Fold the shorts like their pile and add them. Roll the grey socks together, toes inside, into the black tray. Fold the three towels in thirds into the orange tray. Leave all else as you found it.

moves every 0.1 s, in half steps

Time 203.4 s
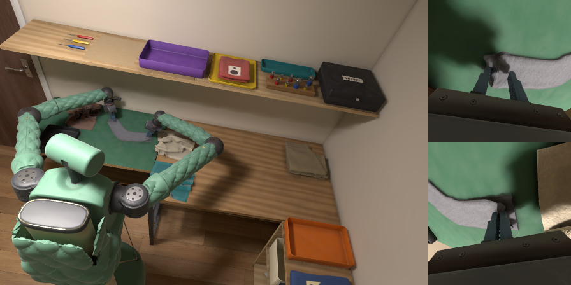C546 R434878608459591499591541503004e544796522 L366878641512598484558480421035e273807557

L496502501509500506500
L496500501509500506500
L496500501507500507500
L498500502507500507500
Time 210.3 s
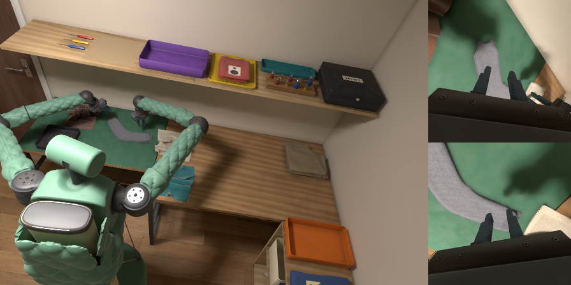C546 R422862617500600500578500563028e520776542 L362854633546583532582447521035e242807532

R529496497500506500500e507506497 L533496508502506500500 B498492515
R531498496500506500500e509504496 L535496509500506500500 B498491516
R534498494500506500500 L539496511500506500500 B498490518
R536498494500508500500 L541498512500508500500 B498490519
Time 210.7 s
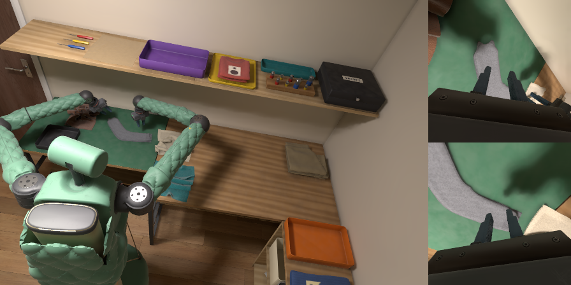C546 R421862617500600500578500563028e521776544 L362854633545583532582447521035e245807528

R537496497500508500500 L543496510500508500500e544506537 B498489520
R539496497500508500500 L544496512500508500500e542506534 B497489522
R542496496500508500500 L548496513502508500500e546510537 B497488523
R544496494500510500500 L546496513500508500500e546510537 B497488522
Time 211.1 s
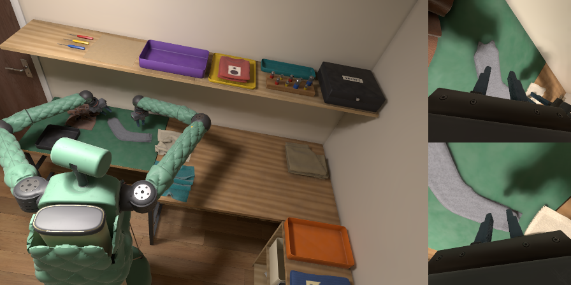C546 R421861617500600500578500563028e524776548 L361854633545583532582447521035e249807523

R544498494500510500500 L550496514500510500500e546510537 B497488523
R544498494500510500500 L548496515500510500500e550512540 B497488524
R543496496500510500500 L548498515500510500500e548514537 B497487524
R543496496500508500500 L550496514502508500500e550510540 B497487524
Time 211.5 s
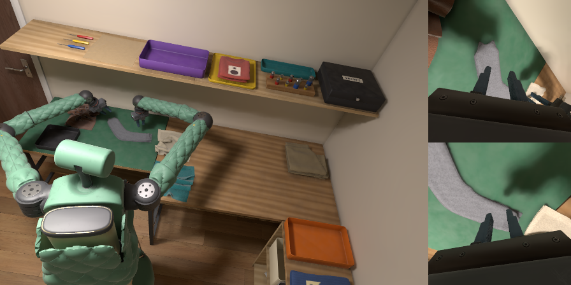C546 R421861617500600500578500563028e526776552 L361853633546583532582447521035e255808518

R544498494500508500500 L550496514502508500500e550512540 B497487524
R542496494500510500500 L548496515500510500500e548512537 B497487524
R542496496500510500500 L546498513500510500500e550512540 B497487524
R540496495500510500500 L546496513500508500500e544510535 B497488523
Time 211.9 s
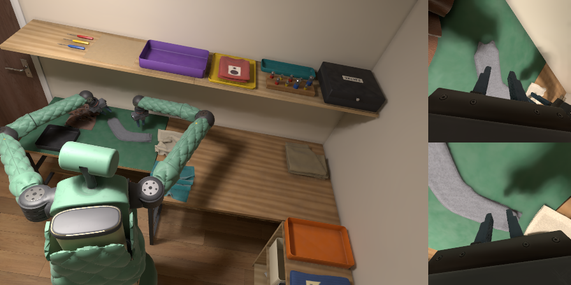C546 R421861617500600500578500563028e529776556 L361854633545583532582447521035e260808514

R540498493500510500500 L546496513500508498500 B497488523
R540498493500508500500 L544496512500510500500 B497489522
R537496497500508500500 L541496512502510500500 B498489521
R535496496500508500500e516502493 L541496512502508500500 B498489521
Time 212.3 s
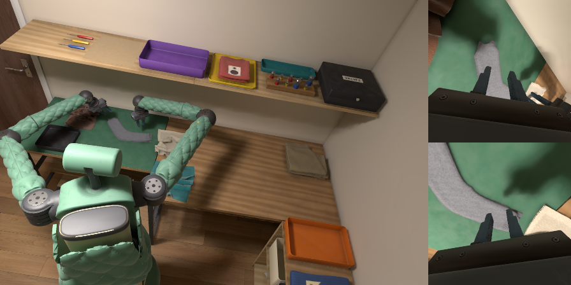C546 R421862617500600500578500563028e531777560 L361853633545583532582447520035e266809510

R533496496500508500500 L538498513500506500500 B497489520
R532496494500506498500 L537496511500506500500 B497490518
R530496493500506498500 L531496508500506498500 B498491517
R525496497502506500500 L527496507500506498500 B498492515
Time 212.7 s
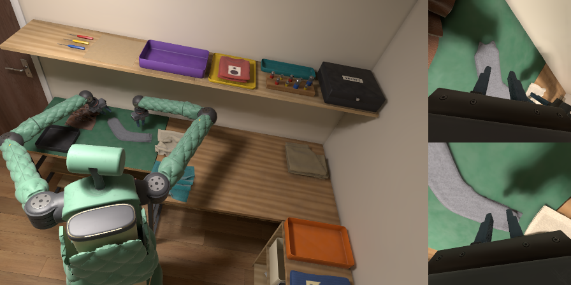C546 R421862617500600500577500563028e532776564 L361853633545583533582447521035e270810506

R521496498500506500500 L525498507500506500500 B498493514
R521496496500506500500 L523496506e532504526 B499494513
R517496495 L520496504500504500500e528504524 B499494511
R515496497500502500500 L518498503500504500500e527508521 B499495509
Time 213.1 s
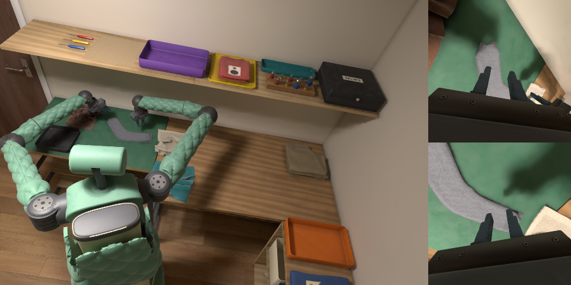C546 R420862617500600500577500563028e533777567 L360854633545583532582447522035e274810504

R513496496500504500500 L514496503502504500500e523508519 B499496507
R509496498 L510494502 B499497505
R505496497 L506496499 B499498504
hold
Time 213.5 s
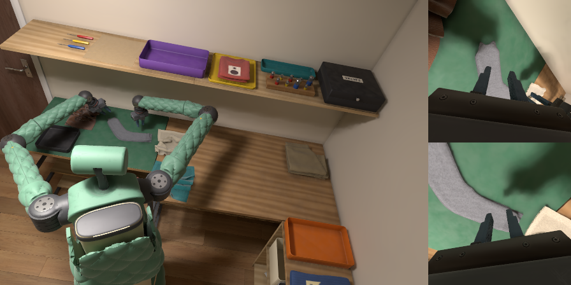C546 R420862617500600500577500563028e534777568 L360854633545583533582447521035e275810503

hold
R500498498
R500498498
hold
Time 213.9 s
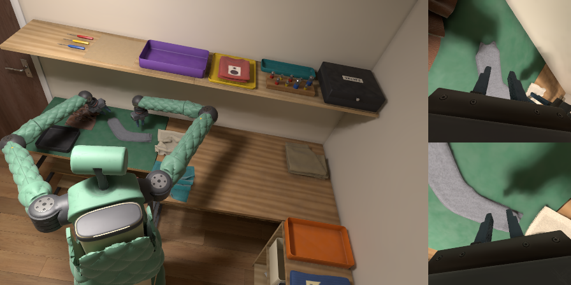C546 R420862617500600500577500564028e534777568 L360854633545583533582447521035e275810503

hold
hold
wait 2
Re489512506 Le512514510
hold
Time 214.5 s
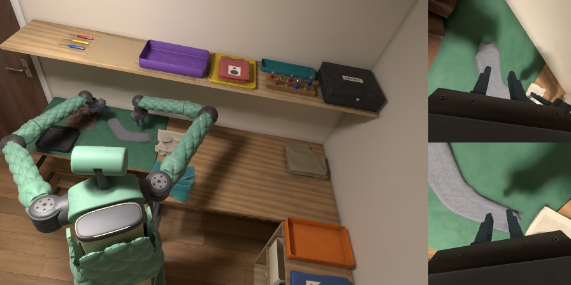C546 R420862617500600500577500564028e534777568 L360854633545583533582447521035e275810503

Re489518506 Le512518510
R498492498e489520504 L498492498e512520510
Re489526504 Le512524510
Re489526504 Le512524510
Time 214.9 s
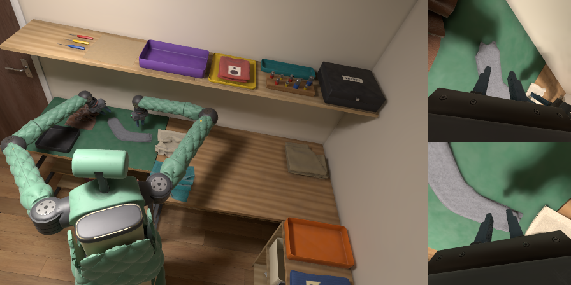C546 R420861617500600500577500564028e535780567 L360853633545583533582447521035e275813503

Re489526504 Le512524510
Re489530504 L501496496e512528512
Re489530504 Le514530513
Re489530504 Le514530513
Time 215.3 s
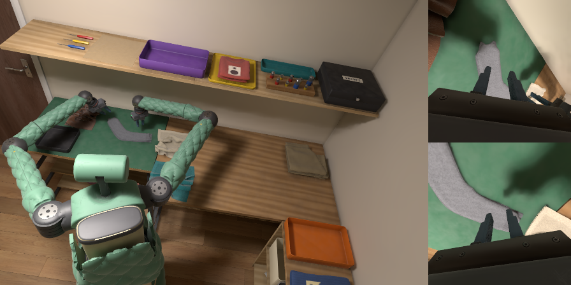C546 R420861617500600500577500564028e535785566 L360853633545583533582447521035e275816503

Re489530504 Le512528512
Re489532504 Le512528510
Re489532504 Le514528513
R500496498e489530504 Le514528513
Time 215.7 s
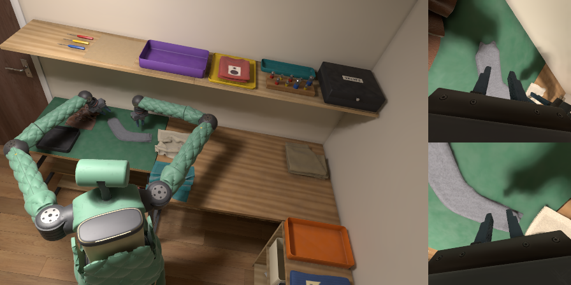C546 R420861617500600500577500564028e536791566 L360853633545583533582447521035e275821504

Re489528504 Le514528511
Re487528504 Le514528511
Re487532504 Le514530511
Re487534504 Le514530511
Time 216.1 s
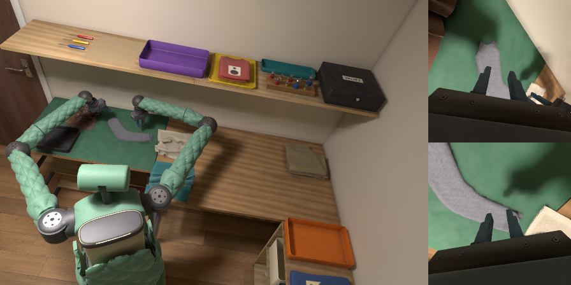C546 R420861617500600500577500564028e536796565 L360853633545583533582447521035e275825504

R498496498e487532504 Le514528511
Re487530504 Le514528511
Re487526506 L498498498e514526511
Re487520506 Le512520510
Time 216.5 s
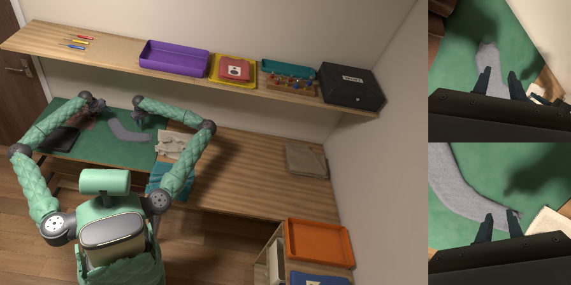C546 R420861617500600500577500564028e536801564 L360853633545583533582447521035e276829505

R498498498
Re488516508 L499500496e512518510
R500498498
R500500498
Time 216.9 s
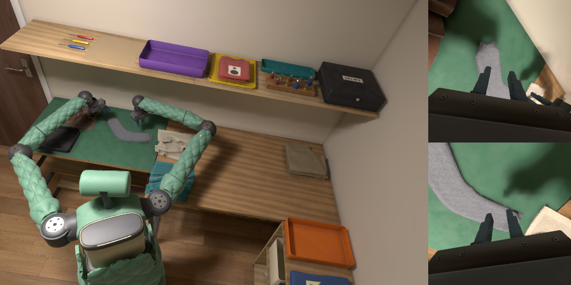C546 R420862617500600500577500564028e536803564 L360853633545583533582447521035e276830505

hold
hold
R496496499500498500508 L499496496498498498515
R491494504500494500500 L501494494497494493500
R482494509500488500500 L502492488496488487500
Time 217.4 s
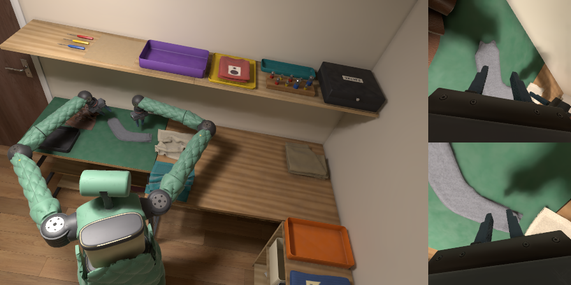C546 R419861618500600500576500565032e535803564 L361853632546582533580445523050e276831504

R475492514500482500500 L503490484495484483500
R468490516500478500500 L504486480492480478500
R466490520502474500500 L504486480490478476500
R466492520502474500500 L504488478491476474500
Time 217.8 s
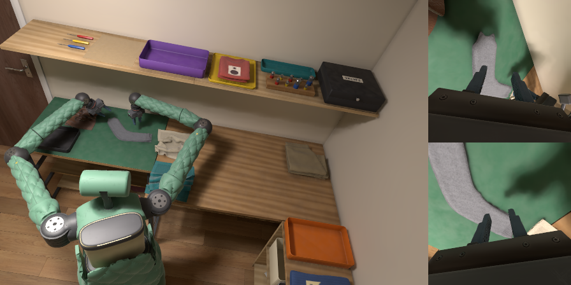C546 R413860622500600500564500576036e528803567 L361851629553577536567436538050e272834501

R466492520500474500500e447502521 L506488479491476474500
R464494520500474500500e448500519 L504486478490476476500e486520487
R464494518502474500500 L504488480490476476500e485516485
R466494518502474500500 L504490480491476474500
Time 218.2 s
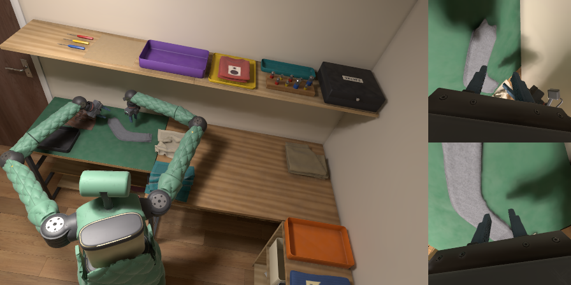C546 R406859627500600500548500588036e520802570 L363849625560569541545429553050e266837496

R466496518500474500500 L504492480491478474500
R464496518500474498500 L504492480489480473500
R464496516502474498500 L504494478487482473500
R465496514502474500500 L504494478485484471500
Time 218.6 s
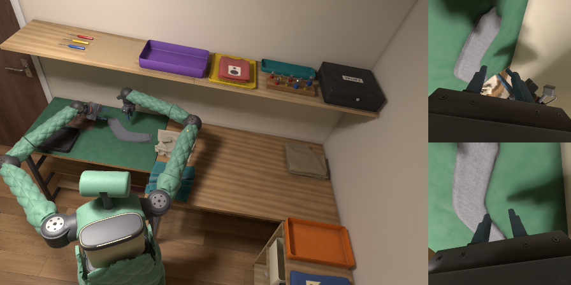C546 R398859631500600500530500596036e511803573 L363848621566560545522427565050e262841491

R465496512500474500500e448508517 L504494478485484471500
R465496514500474500500e446506516 L504494478485484471500
R463496511500476500500e446512516 L504492480487484471500
R465500512498476500500e444516516 L504494478487482471500
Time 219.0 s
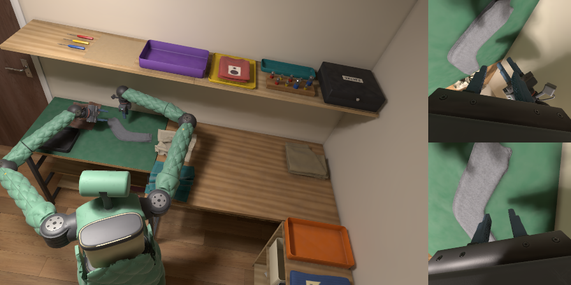C546 R391859635500600500511500599036e503803575 L365847617572550548497433574050e259846487

R463504511496474499500e440516515 L502494478485482471500
R465506512496474499500 L502492480485484473500
R466508510498474500500 L504494480487486473500
R466510510498474500500 L504496480485488471500
